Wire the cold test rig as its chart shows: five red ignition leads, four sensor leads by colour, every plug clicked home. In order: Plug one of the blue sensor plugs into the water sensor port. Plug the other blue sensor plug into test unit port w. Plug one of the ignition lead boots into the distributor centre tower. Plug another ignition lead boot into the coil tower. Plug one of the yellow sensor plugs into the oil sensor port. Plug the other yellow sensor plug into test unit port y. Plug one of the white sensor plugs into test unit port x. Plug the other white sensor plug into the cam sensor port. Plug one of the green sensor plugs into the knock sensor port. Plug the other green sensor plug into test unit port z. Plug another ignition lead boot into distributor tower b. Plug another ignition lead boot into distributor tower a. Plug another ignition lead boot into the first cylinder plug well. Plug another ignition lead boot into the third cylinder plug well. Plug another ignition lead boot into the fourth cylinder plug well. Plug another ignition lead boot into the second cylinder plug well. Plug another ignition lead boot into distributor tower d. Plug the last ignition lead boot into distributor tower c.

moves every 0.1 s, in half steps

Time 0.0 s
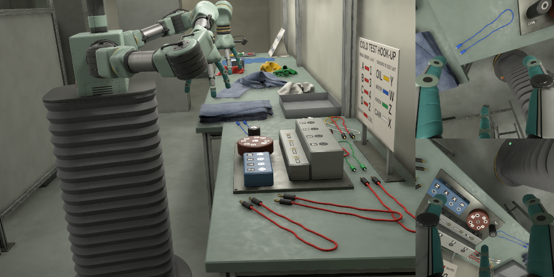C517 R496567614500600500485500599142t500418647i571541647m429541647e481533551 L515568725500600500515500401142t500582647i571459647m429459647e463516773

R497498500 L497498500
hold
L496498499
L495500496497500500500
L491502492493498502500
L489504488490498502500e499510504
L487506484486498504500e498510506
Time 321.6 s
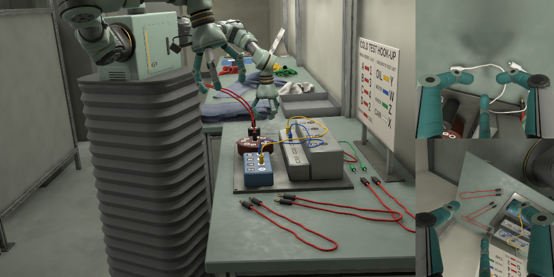C517 R503547526520597484515513598100t500442647i550529647m450529646e426490508 L555619701500600500572500569044t500530633i526485632m474485633e526531758

L497462500
L500424497
L500386494500500497500
L501358490
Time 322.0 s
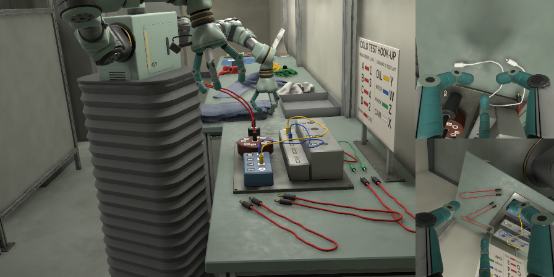C517 R503547526520597484515513598100t500442647i550529647m450529646e426490508 L555610700500600500572500569044t500530633i526485632m474485633e524528760

L500346487500500497500
L504342483500500497500
L507342477498502496500
L509344468498502496500
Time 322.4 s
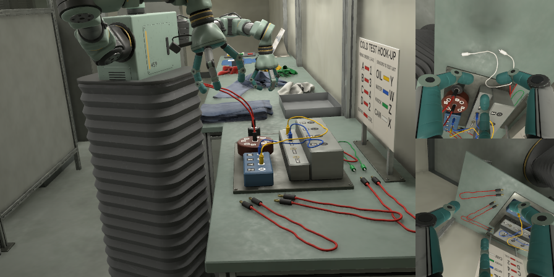C517 R503547526521597484515513598100t500442647i550529647m450529646e426490508 L556588698502600499572499569044t500530633i526485632m474485633e522524761

Re503500503 L511346459498502493500e538462467
L514350449498502493500e549454455
L518354442498500490500e555442442
L521360429498502490500
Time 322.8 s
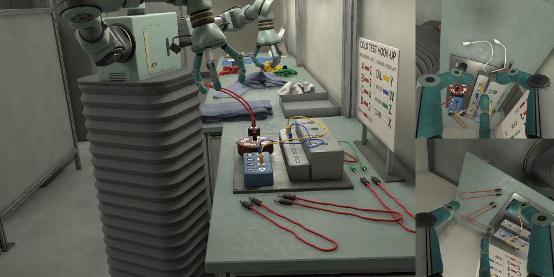C517 R503547526520597484515513598100t500442647i550529647m450529646e426490508 L558561690507600497573497569044t500530633i526485632m474485633e529517756

L527370415496502489500
L532386401496502486500
L536406386494502485500
L541440375496502483500
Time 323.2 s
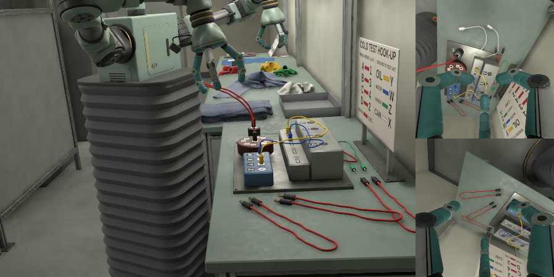C517 R503547526521597484515513598100t500442647i550529647m450529646e426490508 L564542676514599495573493568044t500530633i526485632m474485633e538506743

L542478367494502482500
L536516386494502482500
L523542420494502485500
L512544458
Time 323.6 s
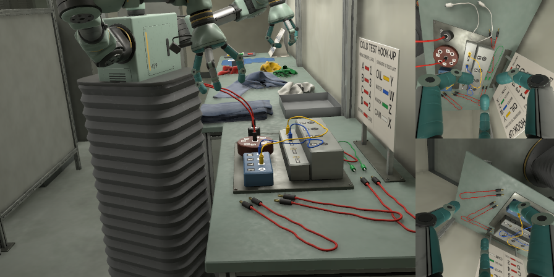C517 R503547525520597484515513598100t500442647i550529647m450529646e426490508 L570541658521597493573489567044t500530633i526485632m474485633e547503728

hold
hold
hold
L497498500498500499500
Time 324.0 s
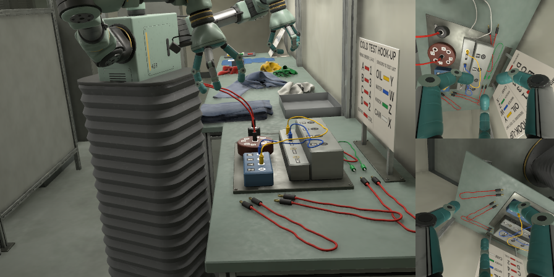C517 R503547526521597484515513598100t500442647i550529647m450529646e425490508 L571546655524597492573487567044t500530633i526485632m474485633e548506727

hold
hold
L499498502 B500500501
B500501505
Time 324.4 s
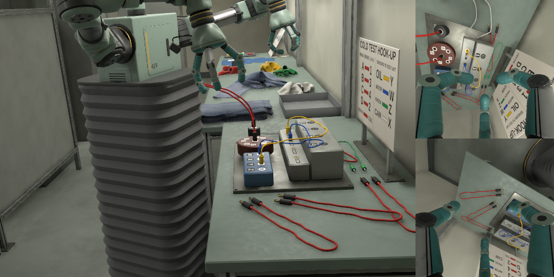C517 R503547526521597484515513598100t500442647i550529647m450529646e426490508 L572546654525597492573487567044t500530633i526485632m474485633e548506727

L497498503 B500503513
B501505523
B501508533
B501510542
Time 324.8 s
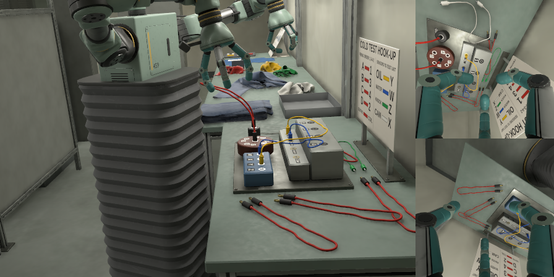C517 R511547531522597486510513599100t500442647i550529647m450529646e434490510 L571546663525597493569487571044t500530633i526485632m474485633e544506735

B501512551
B501513559
B501515566
B501516572
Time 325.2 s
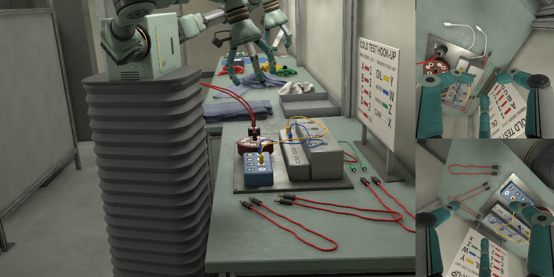C517 R531547549523597489494513599100t500442647i550529647m450529646e458490516 L570546690526597497557487581044t500530633i526485632m474485633e531506756

B501518577
B500519582
B500520585
B501520587
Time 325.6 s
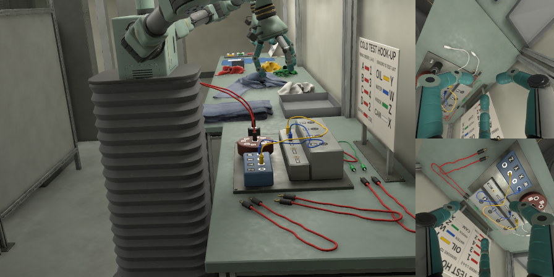C517 R553547580525597494472513595100t500442647i550529647m450529646e490490532 L560546726526597503537487592044t500530633i526485632m474485633e507506782

B501520588
B501520589
B501520588
B501519586
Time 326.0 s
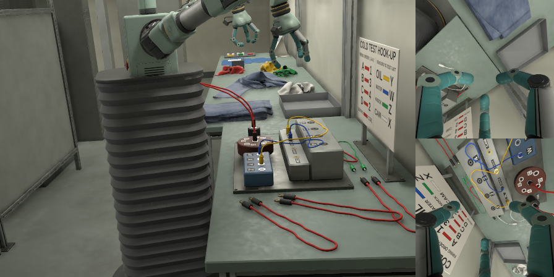C517 R569547620526597501450513585100t500442647i550529647m450529646e520490557 L540546762524597509513487598044t500530633i526485632m474485633e475506803

B500519583
B500518578
B501517573
B501515567
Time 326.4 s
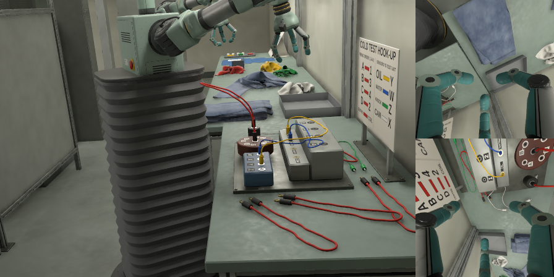C517 R575547657525597506432513572100t500442647i550529647m450529646e541490585 L515546790522597514491487599044t500530633i526485632m474485633e443506815

B501513560
B501512552
B501510544
B501508535
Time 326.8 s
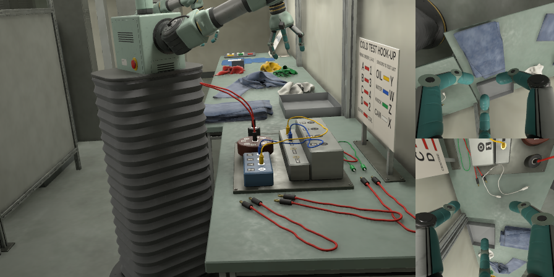C517 R574547683524597510422513561100t500442647i550529647m450529646e551490606 L495546805519597517476487596044t500530633i526485632m474485633e420506819

B500505526
B500504516
hold
hold
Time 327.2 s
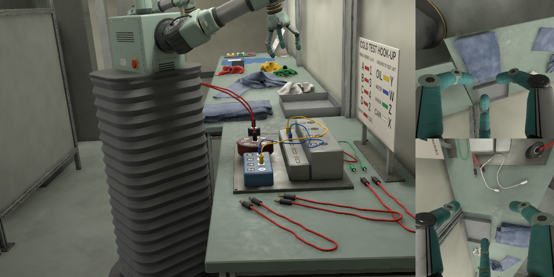C517 R573547692523597511419513557100t500442647i550529647m450529646e554490614 L487546809518597518471487595044t500530633i526485632m474485633e411506820

hold
hold
hold
hold
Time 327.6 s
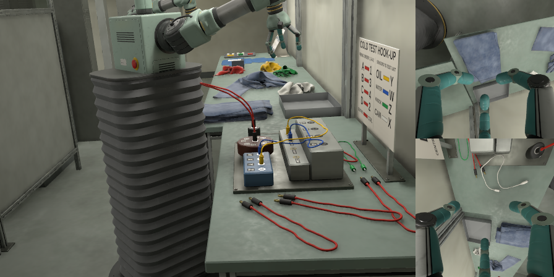C517 R573547691523597511419513557100t500442647i550529647m450529646e554490614 L487546809518597518472487595044t500530633i526485632m474485633e412506820

R496494499t500501500i499500500m501499500
R496484499500506503500t500510500i492495500m508495500
R496470499502516507500t500512500i490494500m511494500
R490460499503532515500i490494500m511494500
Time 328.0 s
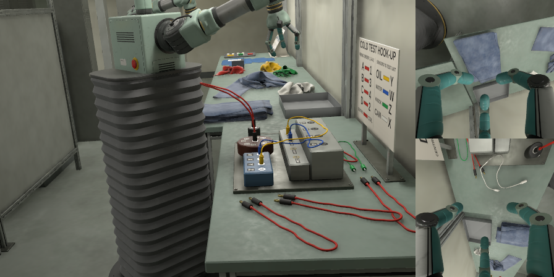C517 R573546691522597511420512559085t500450647i544525647m456525646e554489614 L487546809518597518472487595044t500530633i526485632m474485633e412506820

R486456501503548524500t500505500i490494494m511494494
R480460502502558528500t500509493i490494490m510494490
R477468502500564528500t500512489i489494487m511494487
R473478501497566529500t500512487i490494491m510494491
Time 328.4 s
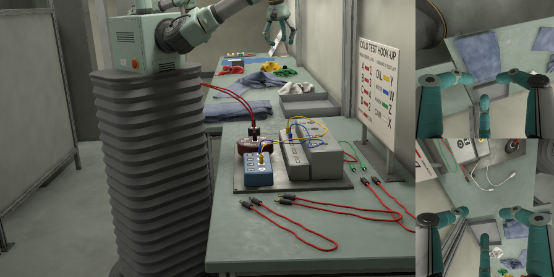C517 R570540691512599507439501580056t500462641i530517637m470517637e552483617 L487546809518597518472487595044t500530633i526485632m474485633e412506820

R472488500495566527500t500511492i491495496m509494496
R472496500495566527500i491495499m509495499
R470506501492566528500i495497500m505497500e502490528
R470514501489566525500t500503499i496498499m504498499e508500528
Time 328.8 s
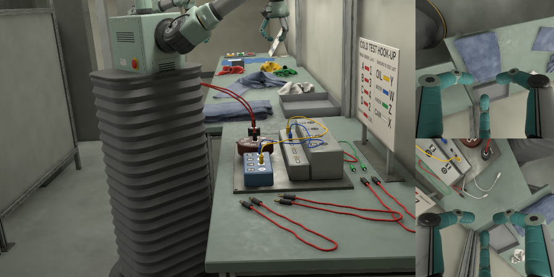C517 R565539691498600503473497596033t500472633i520512633m480511633e550478621 L487546809518597518472487595044t500530633i526485632m474485633e412506820

R469522503486566525500t500505500m502499500e515514529
R469530500485566524500t500503499m501500499e521526525
R467538501482566524500t500504499i496498498m503498498e522530527
R469546500481564523500t500503500i500499500m500500501e525536526
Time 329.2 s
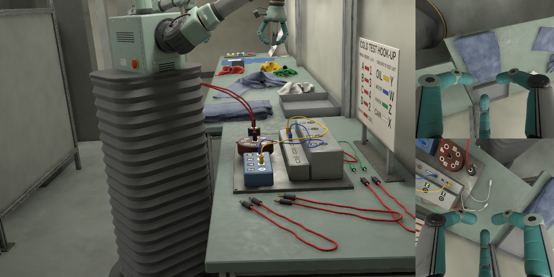C517 R560543692484599498509504599027t500477632i518511632m482510632e553481624 L487546809518597518472487595044t500530633i526485632m474485633e412506820

R469554500479564522500t500502499i497498498m504498498e524536528
R470564501478562520500t500501501i501501501m499501501e528546526
R470572501475560521500i501501501e526546528
R470582501473558519500e531560529
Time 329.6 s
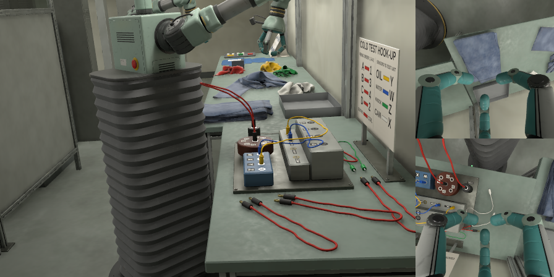C517 R555553692471595493542519589025t500479633i517510632m483510632e556487628 L487546809518597518472487595044t500530633i526485632m474485633e412506820

R472592500472556518500e531566529
R473604501471554515500e532580527
R476612501471552515500e529580530
R477622499471548512500e527586530
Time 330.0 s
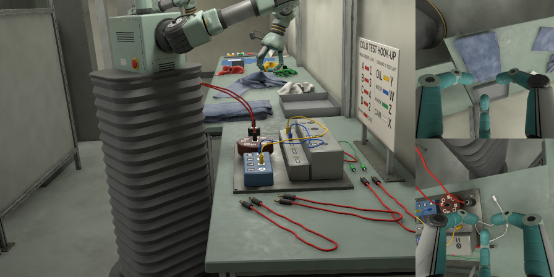C517 R551567692461591489561535571026t500479633i518510632m482511632e561498632 L487546809518597518472487595044t500530633i526485632m474485633e412506820

R479628500471546512500e524594533
R482636500473542511500
R484642500475538511500e517608535
R486648498477534509500e513614534
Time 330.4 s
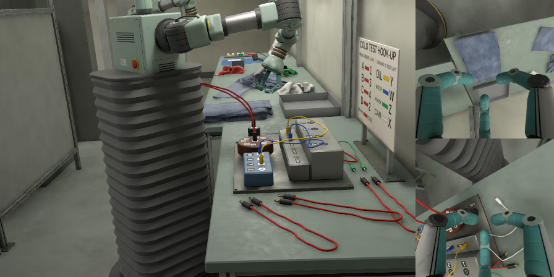C517 R548591693450585485574551544026t500479633i518510632m482511632e564513637 L487546809518597518472487595044t500530633i526485632m474485633e412506820

R488652498478530507500
R491654498482524506500
R494652498485520503500
R494630498
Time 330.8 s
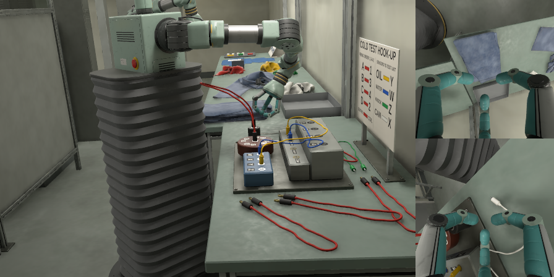C517 R546615693444581484577558526026t500479633i518511632m482511632e565531643 L487546809518597518472487595044t500530633i526485632m474485633e412506820

R496600499496506499500
R497558497
hold
hold
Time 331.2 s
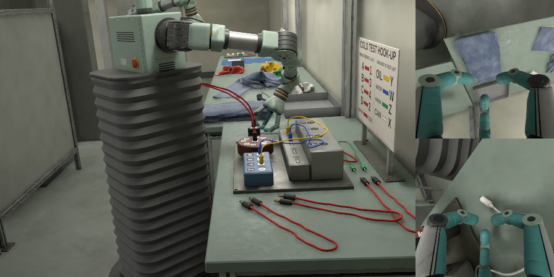C517 R546629693443581483578559523026t500479633i518511632m482511632e564540646 L487546809518597518472487595044t500530633i526485632m474485633e412506820

hold
R498498499
hold
R490502502500498500500
R472510508500494500500
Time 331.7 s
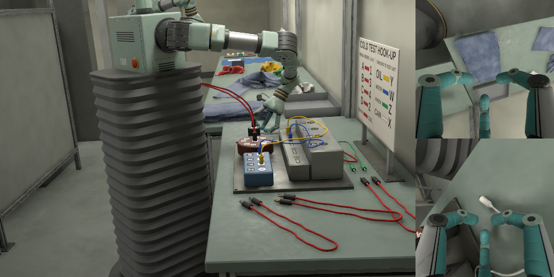C517 R546629693444581484578558523026t500479633i518511632m482511632e564540646 L487546809518597518472487595044t500530633i526485632m474485633e412506820

R453520512500490500500
R442524516500488500500
R449528514500490500500
R465528507
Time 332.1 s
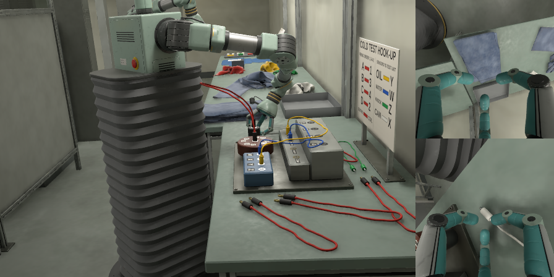C517 R538633695445581480576559527026t500479633i518510632m482511632e563543650 L487546809518597518472487595044t500530633i526485632m474485633e412506820

R482524503
R491518498
R497512497t500506499i493496500m507496500
Ri491495500m509495500
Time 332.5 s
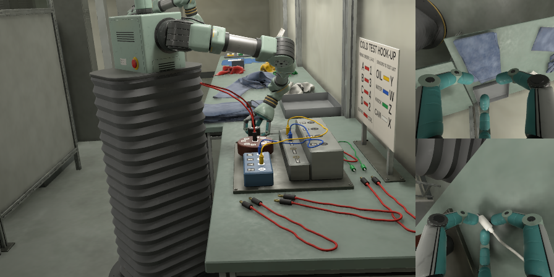C517 R536636695445581480576559528023t500480633i517510633m483510633e562546651 L487546809518597518472487595044t500530633i526485632m474485633e412506820

R500506497t500505500i496498500m504498500
Rt500503501m500501500
R497506497t500500499i497499498m503499498
R498508496t500501498i494497496m507497496
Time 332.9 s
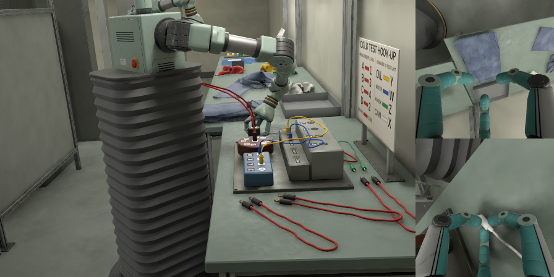C517 R536637696445581480576559528014t500485632i513507633m486507633e562546652 L487546809518597518472487595044t500530633i526485632m474485633e412506820

R498510496t500501499
Ri494499497m506499497
R495502496t500503499i494500498
R495492496
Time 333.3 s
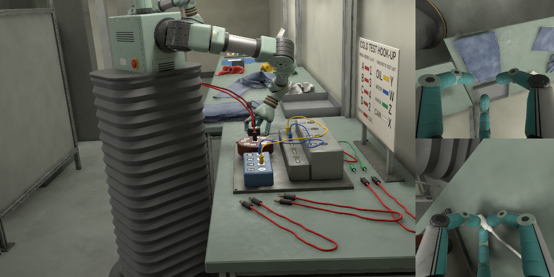C517 R536637696445581480576558528013t500484631i513505632m487505632e562546652 L487546809518597518472487595044t500530633i526485632m474485633e412506820

R495482496
R498468496i494499497
R500456497i493498496m507499497
R500450497t500501499i492498495m508498496
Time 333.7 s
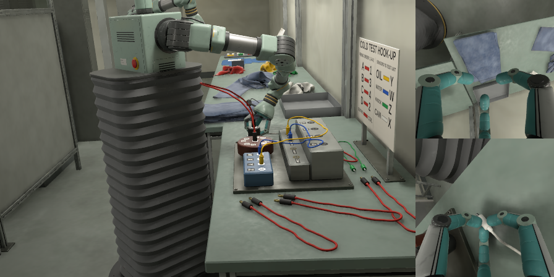C517 R536634695445581480576559528012t500486630i512505632m487505632e563543651 L487546809518597518472487595044t500530633i526485632m474485633e412506820

R497452497t500502499i491498495
R497456497m509498495
R497468497t500502499i490497494m510497494
Rt500502499i489497493m511497493
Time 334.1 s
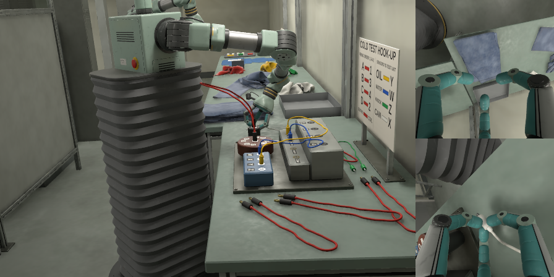C517 R536627695445581480576558528010t500487630i512505632m488505632e564539649 L487546809518597518472487595044t500530633i526485632m474485633e412506820

Rt500502499
Rt500503499i488497492m512497492
Ri487496491m513496491
Ri486496491m514496491
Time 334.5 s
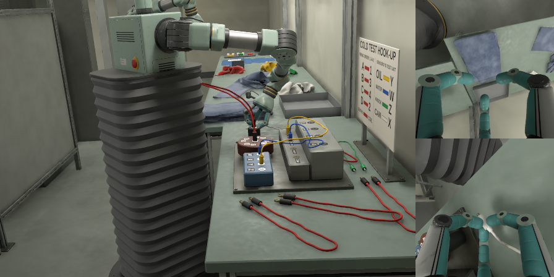C517 R536626695445581480576559528009t500488629i512505632m488505632e564538649 L487546809518597518472487595044t500530633i526485632m474485633e412506820

hold
R498494499
R498474499503498500500i486496490m514496490
R498448499504496498500
